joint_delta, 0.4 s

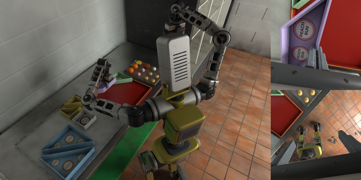R joints 164 22 -133 73 -28 109 -145, 363 -176 432, 0 0 -100, 0 -100 0, 110. L joints 81 43 -68 84 -98 105 -19, 508 254 95, -2 0 -100, -85 -53 1, 3. Torso joints 418. Base. Camera -485 455 1031, 65 -28 -70, -41 -91 -1

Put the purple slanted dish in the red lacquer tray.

R500501500500500500500500 L503455492470488491514497 B500500500
